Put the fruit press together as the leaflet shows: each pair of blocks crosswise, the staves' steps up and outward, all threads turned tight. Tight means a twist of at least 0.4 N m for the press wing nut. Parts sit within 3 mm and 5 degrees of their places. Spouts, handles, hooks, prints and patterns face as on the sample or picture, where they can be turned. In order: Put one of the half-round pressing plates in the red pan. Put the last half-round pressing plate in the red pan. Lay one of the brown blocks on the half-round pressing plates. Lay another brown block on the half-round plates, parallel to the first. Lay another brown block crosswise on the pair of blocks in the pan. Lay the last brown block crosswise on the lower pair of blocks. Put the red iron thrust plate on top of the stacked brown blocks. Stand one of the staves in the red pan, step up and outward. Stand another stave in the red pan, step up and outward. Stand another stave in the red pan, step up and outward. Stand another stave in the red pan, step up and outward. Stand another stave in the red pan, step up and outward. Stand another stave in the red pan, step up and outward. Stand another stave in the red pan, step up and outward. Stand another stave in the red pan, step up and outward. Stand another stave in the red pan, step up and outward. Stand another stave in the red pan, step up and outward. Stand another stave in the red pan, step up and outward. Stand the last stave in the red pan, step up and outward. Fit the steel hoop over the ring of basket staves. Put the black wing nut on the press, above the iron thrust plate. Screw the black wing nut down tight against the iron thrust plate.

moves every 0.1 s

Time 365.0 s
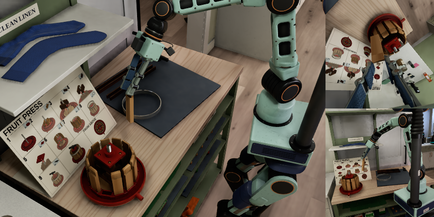C543 R466696486455581463550489414031e583621500

R491496448500488503500
R490497448499487503500
R489499448499487503500e482506484
R488501450500488503500
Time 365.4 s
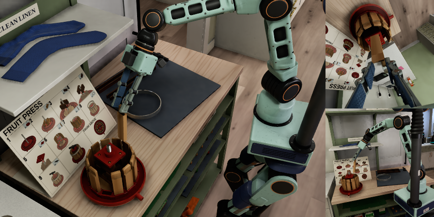C543 R461695463460580455566491425031e576623495

R487504451500488503500
R486507454500487503500
R485511454501486504500
R483517456502485503500
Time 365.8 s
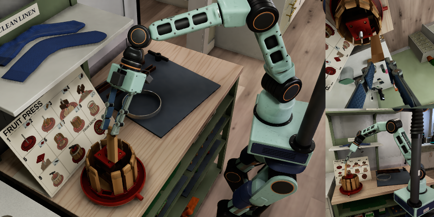C543 R454699442467579449580496441031e565628487

R483523459503484503500
R483531469504484502500
R486536478505484501500e466529484
R488542488506484500500e467531486
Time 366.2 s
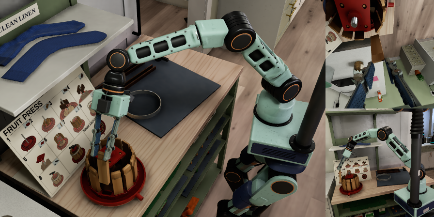C543 R447714429479583449593501463031e549640480

R491547496507484500500e469531490
R495543503506487499500
R498534507505491499500
R499519506504495499500
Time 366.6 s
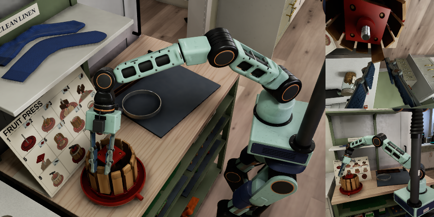C543 R445731431489588454598501480031e538652477

R500506502
hold
hold
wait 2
R500501500
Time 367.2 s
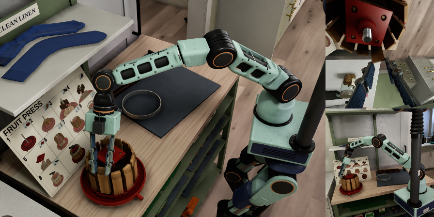C543 R445731431490589455598501480031e537653477

R500502500
R500504501
R500505501
R500505500
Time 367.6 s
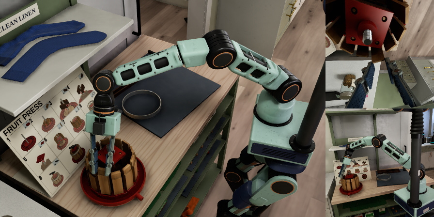C543 R445733431490588455598501480031e537654477

R500505500
R500505500
R500505500
R499505500
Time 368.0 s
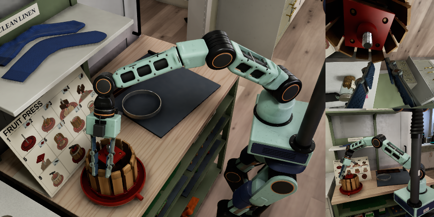C543 R445735431490588455598501480031e536654477

R500505500
R500504500
hold
hold
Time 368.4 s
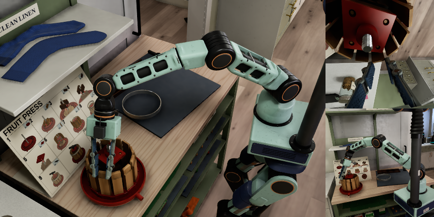C543 R445737431490589455598501480031e536654477

R500500500500500500510
R500500500500500500508
hold
hold
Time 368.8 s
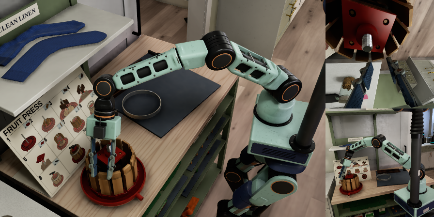C543 R445737431490589455598501480039e536654477

R500499501
R501491508500501500500
R503480518502503499500
R506473531504506498500
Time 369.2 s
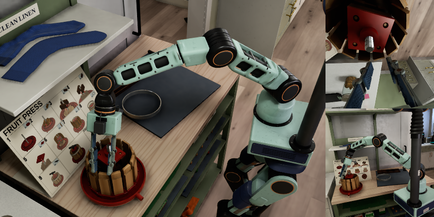C543 R445732435489589456598501478039e538652478

R508473541505508497500
R509481548506510496500e515482508
R510491552506511496500e514484507
R512501551506512496500e513487508
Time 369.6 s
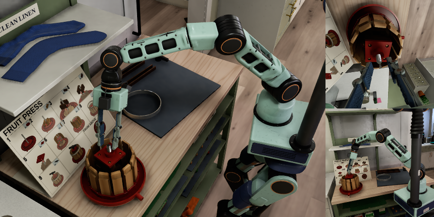C543 R449724452488592463594499466039e545643482

R514508553507512495480e511489508
R515515550507511495500e508492506
R515519548506510496500e506493506
R517523547506510496500e504496505
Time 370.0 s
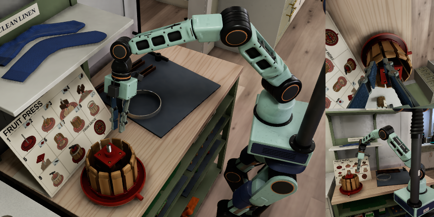C543 R457730477488596475585496448019e549639486

R518525547506510495500e502497504
R518526544506510495500
R519527543506510496500
R520527542505510496500
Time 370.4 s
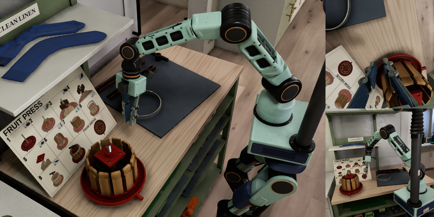C543 R465741497492598484576496435019e549638488

R520527542505510496500
R521529543506510496500
R521528542506510496500e493506500
R520528543506510496500
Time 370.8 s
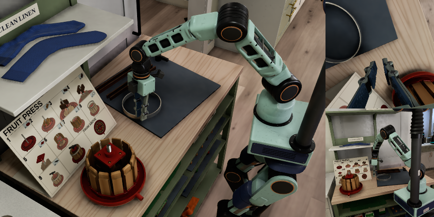C543 R474752513495600491566497425019e547639490

R519527542506510497500
R517524537505509497500
R514518529504507498500
R508511518503505499500
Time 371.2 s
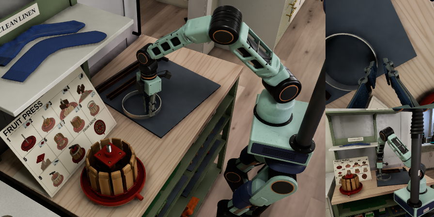C543 R483764532500600500554500416019e543643493

R503504506
hold
hold
R500505500
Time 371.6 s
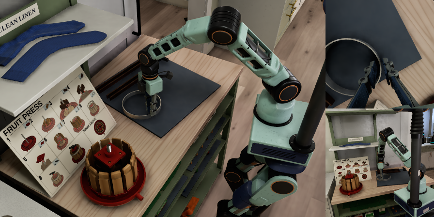C543 R484765533500600501552501415019e542643493

R500510500
R500512500
R500510500
R500506500
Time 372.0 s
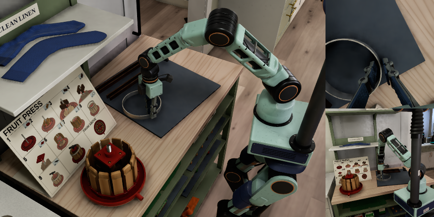C543 R484769534500600501552501415019e540645493

R500502499
hold
R500500500501500500481
R500500500
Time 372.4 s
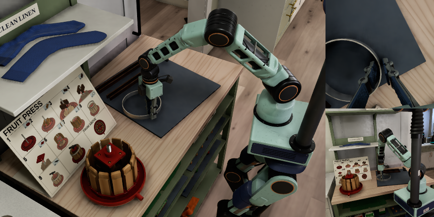C543 R484770533500600501552501415019e540645493

hold
hold
hold
hold
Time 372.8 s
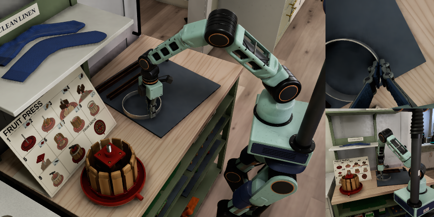C543 R484770533500600502552502415002e540645493

R500498500
R500490500e503497497
R499481498500499500500e508493495
R497472488500497501500e515488493
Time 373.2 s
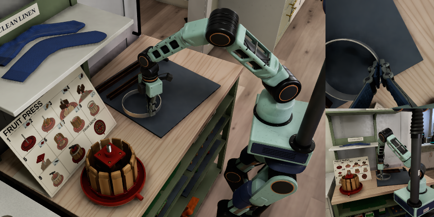C543 R483766533500600501553501415002e541644492

R496467477500496501500e520485489
R496466468500495502500
R495466462500493502500
R494468459500492502500
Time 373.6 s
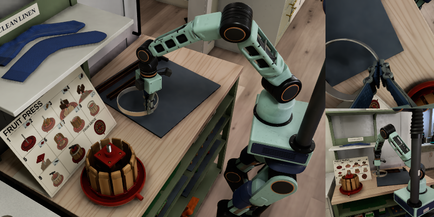C543 R481752520498600500559502419002e551637487

R493470458499492502500
R493470456499492502500
R493470456499492503500e518492490
R494472457499492503500e515494490
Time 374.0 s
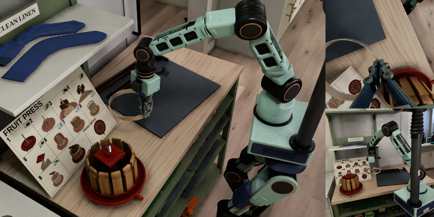C543 R478740503495600499567502426002e559632483

R494473456499492502500
R493473455499492502500
R493474454499491502500
R493476455500492501500
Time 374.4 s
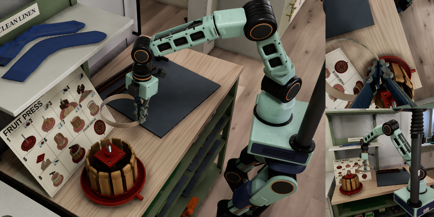C543 R475727481493600496577503436002e564631480

R493479453500491501500
R493486451500491500500e494509483
R492492451500491498500e488515479
R491504451501492496500
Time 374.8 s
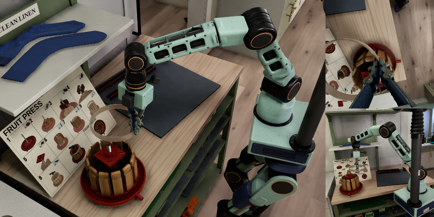C543 R471720460495600496585502447002e560635473

R492513454502492495500
R493517462502494495500
R495516472501496496500
R497510486
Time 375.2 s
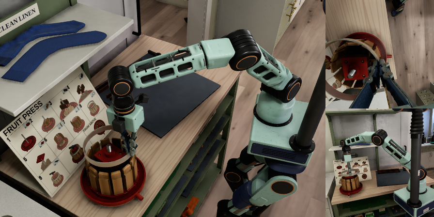C543 R468727443504600499589496455002e550647464

R499502496500499500500
hold
hold
R500500500
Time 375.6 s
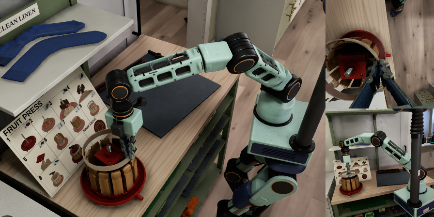C543 R467728442505600499590495456002e549648464

R500501500
R500502500500500500500
R500503500
R500503501500500499500
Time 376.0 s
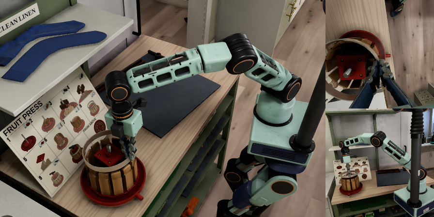C543 R467729442505600498590495456002e548649464

R500504501
R499504501500500500500
R500505500
R500505500
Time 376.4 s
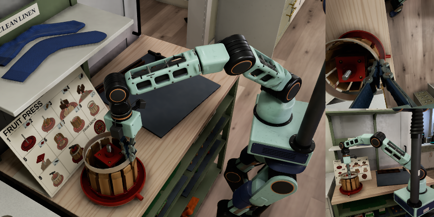C543 R467731442507600498590493456002e547650464

R500505500
R500504500
R500504500
R500504500
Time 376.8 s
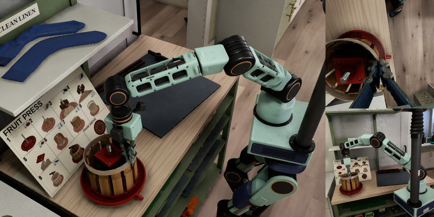C543 R467733442507600498590493456002e547650464

R500505500
R500505500
R500505500
R500504500
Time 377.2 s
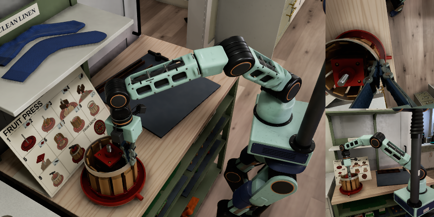C543 R467736442507600498590493456002e547651463

hold
hold
R500501499500500500510
R500501500500500500507
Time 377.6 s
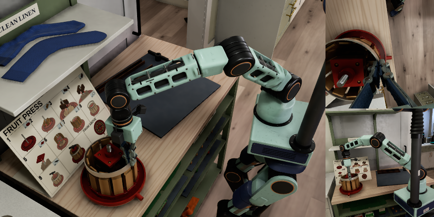C543 R467736442506600498590493456002e547651464

hold
hold
R500497499
R499486500
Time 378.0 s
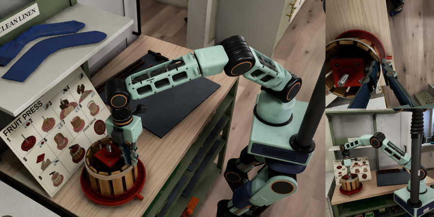C543 R467735442506600498590493456013e547650464

R499480504500501500500
R500483510500503500500
R503490520500506500500e506491505
R505493535501509500500e511485509
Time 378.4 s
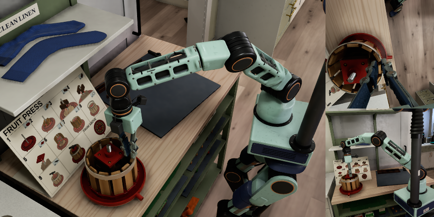C543 R467729447506600498587494452013e549647466

R507495547501512500500e512482515
R508498552501513501500e512482517
R508502554501514501500e511484516
R508504553501514500500
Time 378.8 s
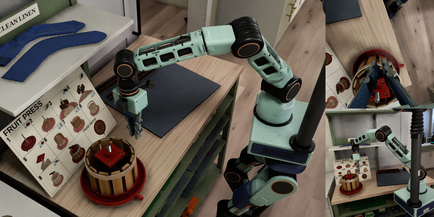C543 R471728468504600497577495436013e554640473

R508506552502514500500
R508507552502514501500
R508507553501514501500
R508507553501514500500
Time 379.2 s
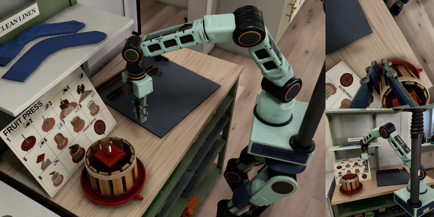C543 R475731492503600498561497421013e556635480

R508509552501514500500e498498510
R507510551502514500500
R508510552502514500535
R507510552501513501500
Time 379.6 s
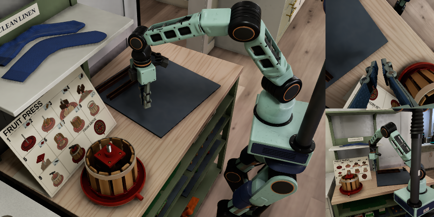C543 R479735514502600499543498410013e555635485

R508510553501514501500
R507511551501514500500e488506513
R507512551501513500500e485509513
R507512552501513500500e484509516
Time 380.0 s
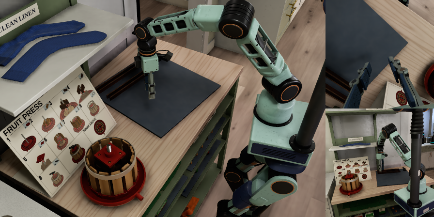C543 R483740538501600499523499403048e550637492

R507511551501514500500e484509518
R506511552501514500500e483511520
R506512551501514501500e484513522
R507512552501514500500e484515524
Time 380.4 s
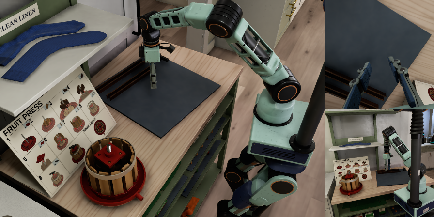C543 R487745560501600499502499400048e542642502

R506512551501513500500e484516526
R506512552501514500500e484518528
R506512551501514501500e486519529
R507512551501513501500e488520531
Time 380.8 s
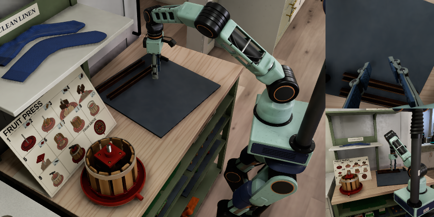C543 R490750583501600500480500402048e535650515

R507511551501513500500e489522534
R506511553501514500500e491524536
R506512552501514501500e494525537
R507512552501514501500e497527539
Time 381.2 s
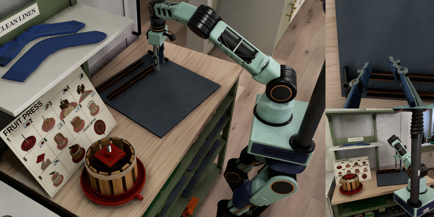C543 R493755606502600500461501408048e531661531

R507511552501514501500e500529540
R507511552501514501500
R507511547501512501500
R506509540501510501500
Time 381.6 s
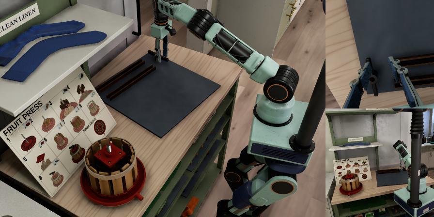C543 R497759626501600500444501417048e533675550

R503505526501507501500
R501502510
R500500502
hold
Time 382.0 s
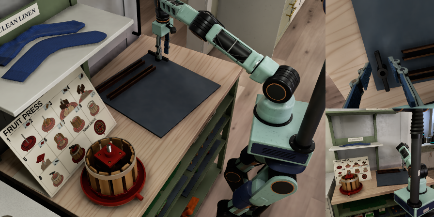C543 R498761635501600501438501422048e536680556

hold
R496504503
R492509506
R490513508500500499500
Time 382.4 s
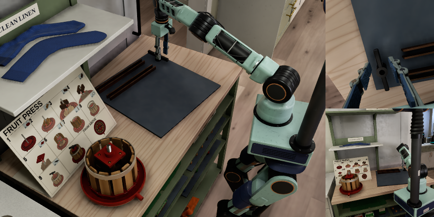C543 R496763636501600501438501422048e536683558

R490512509
R490511509
R492510508
R495506504
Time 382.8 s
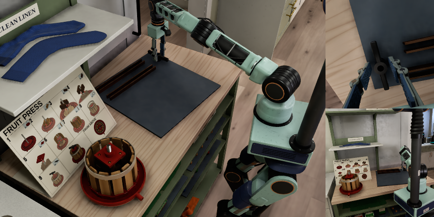C543 R492768640502600501438502422048e539695566

R498502501500501501500
R499499500
R500499500500500500460
R500500500500500500460
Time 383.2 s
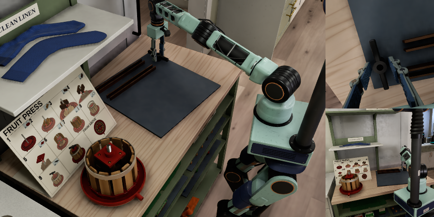C543 R492769640501600501437501422048e540696567

R500500500500500500460
R500499500500500500460
R500500501500500500468
hold
